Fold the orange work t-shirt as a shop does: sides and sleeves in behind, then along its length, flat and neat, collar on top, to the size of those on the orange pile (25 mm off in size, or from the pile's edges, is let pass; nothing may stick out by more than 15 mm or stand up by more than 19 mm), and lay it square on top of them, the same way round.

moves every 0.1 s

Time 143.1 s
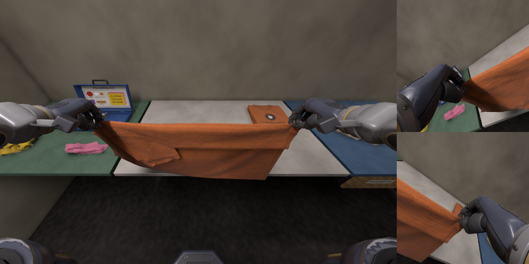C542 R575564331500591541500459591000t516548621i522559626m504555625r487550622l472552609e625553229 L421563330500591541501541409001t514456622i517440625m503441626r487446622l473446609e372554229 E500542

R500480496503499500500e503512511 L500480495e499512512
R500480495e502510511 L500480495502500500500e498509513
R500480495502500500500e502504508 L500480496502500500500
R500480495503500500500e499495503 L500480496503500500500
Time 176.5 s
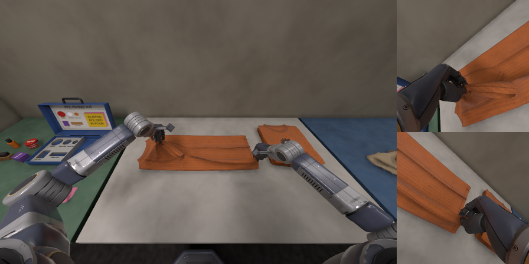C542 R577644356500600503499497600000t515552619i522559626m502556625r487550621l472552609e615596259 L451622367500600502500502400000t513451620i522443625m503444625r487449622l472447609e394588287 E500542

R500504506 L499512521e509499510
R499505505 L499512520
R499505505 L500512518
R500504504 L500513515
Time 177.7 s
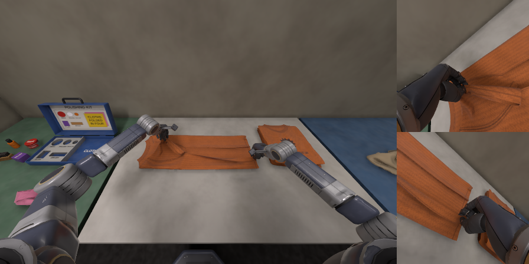C542 R577650362500600503499497600000t515552619i522559626m502556625r487550621l472552609e613597264 L451637385500600502500502400000t513451620i522443625m503444625r487449622l472447609e403591294 E500542

L500506503
R500501499
R500500499 L499501499
hold
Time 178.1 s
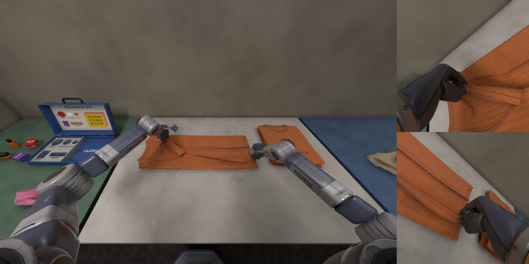C542 R576651362500600503499497600000t515552619i522559626m502556625r487550621l472552609e612598264 L451639386500600502500502400000t513451620i522443625m503444625r487449622l472447609e404592294 E500542

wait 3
L500499499
hold
L500500500
R500500500 L500501502
R500500501 L500502504
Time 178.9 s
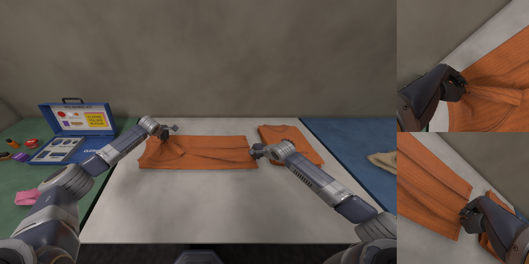C542 R577651362500600503499497600000t515552619i522559626m502556625r487550621l472552609e612598264 L451639387500600502500502400000t513451620i522443625m503444625r487449622l472447609e404592295 E500542

R500500501 L500503505
R500500501 L499504506
R499501501 L499504506
R499501502 L499505506
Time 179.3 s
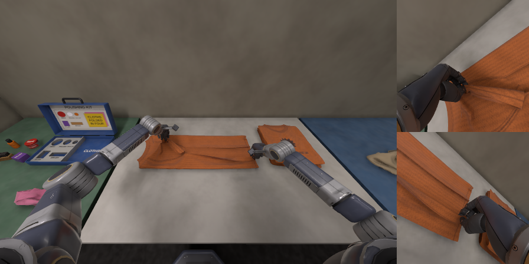C542 R576651363500600503499497600000t515552619i522559626m502556625r487550621l472552609e612598265 L451641390500600502500502400000t513451620i522443625m503444625r487449622l472447609e406592296 E500542

R500501502 L500506507e506497506
R500501502 L500507507
R500501502 L499507506
R499501502 L500508506
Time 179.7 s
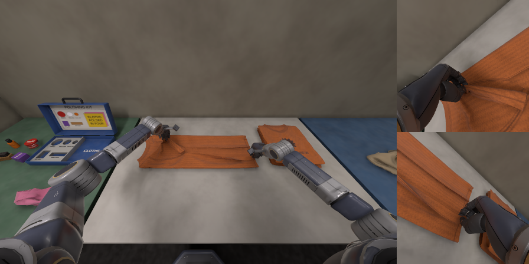C542 R577652365500600503499497600000t515552619i522559626m502556625r487550621l472552609e612598266 L450645393500600502500502400000t513451620i522443625m503444625r487449622l472447609e409591298 E500542

R499501502 L500508506
R500501502 L499508505
R500501502 L499508504
R500501501 L500507503
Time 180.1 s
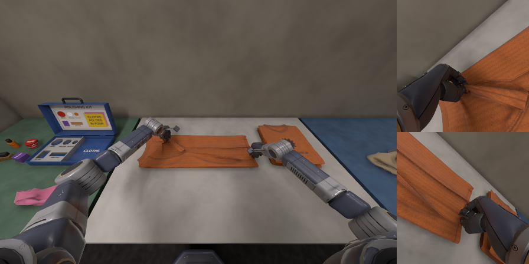C542 R577653366500600503499497600000t515552619i522559626m502556625r487550621l472552609e611598267 L450648396500600502500502400000t513451620i522443625m503444625r487449622l472447609e411592299 E500542

R500500501 L500506502
R499500501 L500505502
L500504502
R500500500 L499503501
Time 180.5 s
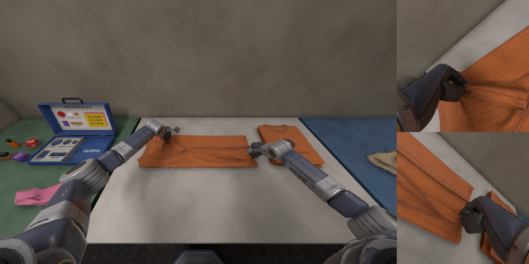C542 R576653367500600503499497600000t515552619i522559626m502556625r487550621l472552609e611598267 L451651397500600502500502400000t513451620i522443625m503444625r487449622l472447609e413593300 E500542

hold
hold
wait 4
Rt505521487i497478490m502492496r500503501l500502500 Lt506476486i498519492m502509496r500498500l499498500
Rt502499499i498495497m502505499r499514502l498511502 Lt504498498i498502498m501496499r500487501l499490501
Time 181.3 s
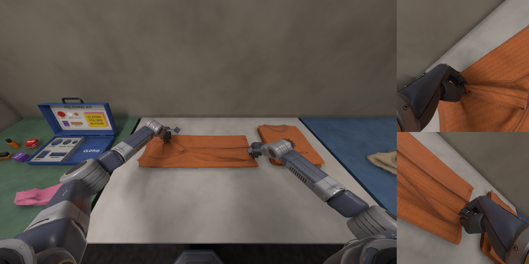C542 R577653367500600503499497600000t515551619i524558626m502556625r487551621l472553609e611598268 L450651397500600502500502400000t514451620i524444625m503444625r487449622l472447609e414593300 E500542

Rt500472505i497514499m501518500r499524501l500520501 Lt501526504i498484500m501483500r499476501l499477501
Rt499462505i495521500m501522500r500525500l500522500 Lt500536504i496477500m501479500r500475500l500477500
Rt500461504i497523499m501520500r501516499l501516499 Lt501537503i498476500m501480500r501484499
Rt500481501i499512500m501510500r501509499l501511499 Lt500518501i498488500m500490500r501491499l501490498
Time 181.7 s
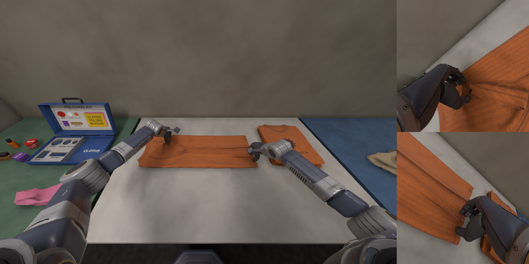C542 R577653367500600503499497600044t515518624i521577625m504577625r487577622l471576610e611598267 L450651397500600502500502400043t515482624i522423625m504423625r487423622l471423610e414593300 E500542

Rt500495500i499504500l501507499 Lt500505500i499496500
Li500501500
Ri500499500
hold
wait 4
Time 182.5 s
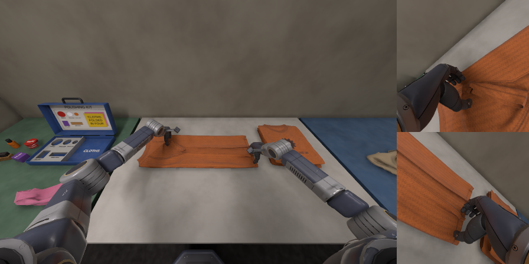C542 R577653367500600503499497600053t515513624i521581625m504581625r487581622l472583609e611598267 L450651397500600502500502400052t515487624i521420625m504420625r488419622l472417609e414593300 E500542

R500497500503501500500t500499500i500501500m500501500r500501500l500501500 L501497497502500500500t500501500i500499500m500499500r500499500l501499500
R500495501505501500500t500497500i500503500m500502500r500503500l500503500 L501495495505499500500t500503500i500497500m500497500r500497500l501497500
R499495502505500500500 L501494495506499500500l500498501
R500495502506500500500t500497500i500503500m500503500r500503500l500503500 L502495495506500500500t500503500i500497500m500497500r500497500l500499501
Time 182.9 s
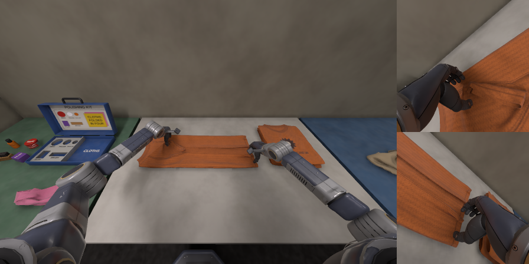C542 R577652368500600508499492600057t515511624i521583625m504582625r487583622l472586609e610599266 L451649396500600508501508400056t515489624i521417625m504417625r487417622l473414609e411594298 E500542

R500496502506500500500 L503496495505500500500l500498500
R500496502505500500500t500497500i500502500m500503500r500503500l500502500 L503496494505500500500t500503500i500497500m500497500r500497500
R500497503505500500500i500502500r500502500 L503497494506500500500t500502500r500498500l500497500
R500498502506500501500t500497500i500503500m500503500r500502500l500501500e499504496 L503498495506500500500t500503500i500497500m500497500r500498500l501500500e496505494
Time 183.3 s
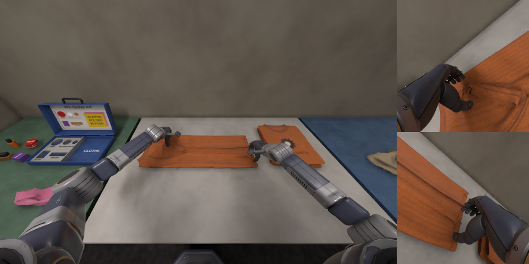C542 R577650370500599516500484599062t515508624i521585625m504585625r487586622l472588609e610602263 L452648395500599516501516401062t515492624i521414625m504414625r487414622l472412609e409597294 E500542

R501498502506500501500i500502500l500501500 L503499495505500500500l500499500e497504495
R501499502505500500500t500498500i500502500r500502500l501501500 L504500494505500500500t500502500i500498500m500498500r500498500l500498499e498506495
R500500502504500500500l501501500 L505501494505500500500l500498500
R500500503504500500500t500498500i500502500m500502500r500502500l500502499 L504501494504500500500t500502500i500498500m500498500r500498500l500499500
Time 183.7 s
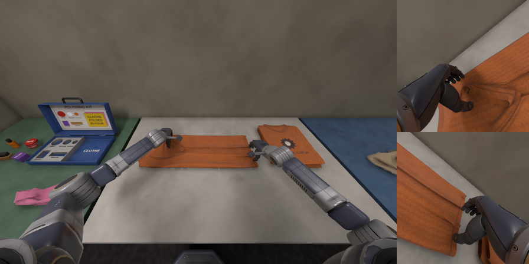C542 R577650371500597524500476597066t515506624i521588625m504587625r487588622l473590609e609604261 L454648393500597524501524403067t515494624i521412625m504412625r487412622l473410609e407600291 E500542

R501500503504501500500 L505502493504500500500l500499500
R501500502505500500500t500498500i500502500m500502500r500502500 L505502493504500500500t500502500m500498500r500498500l500498499
R500500502505500500500 L505502494504500500500
R500500502504500500500t500498500m500502500r500502500l499505498 L505502494504500500500t500502500i500498500r500498500l500498499
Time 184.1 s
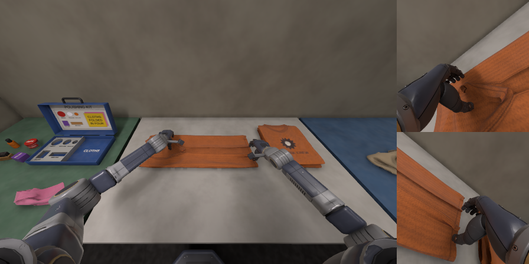C542 R578650373499595530500470595070t515504624i521590625m504589625r487590622l473588609e608607259 L457649391500596530501530405070t515496624i521411625m504410625r487410622l473411609e407604288 E500542

R500500503504500500500i500501500 L505502495504500500500m500499500
R501499503504500500500 L505501497504500500500
R501499504 L505500499
R500500504 L505499500
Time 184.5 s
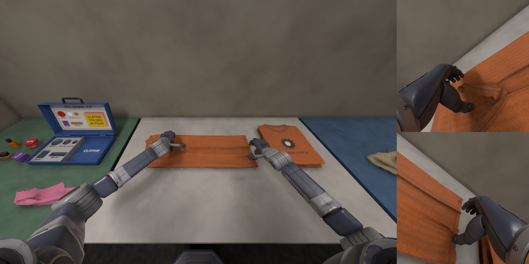C542 R578650375499594535500465594073t515503624i521590625m504591625r487591622l473589609e606609259 L459649390500594534501534406072t515497624i521409625m504410625r487409622l473411609e409607286 E500542

R499500504 L505499503
R500500504 L505499505
R500500505 L506499505
R500500505 L506500506
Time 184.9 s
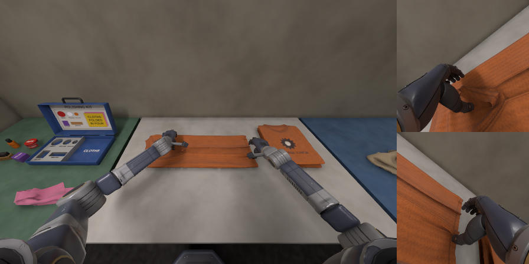C542 R578651377499594534500466594073t515503624i521591625m504591625r487591622l473589609e606608261 L461649392500594534501534406073t515497624i521409625m504409625r487409622l473411609e411606289 E500542

R499499505 L506500507
R500499505 L505499508
R499500504 L506499508
R499500504 L506499508
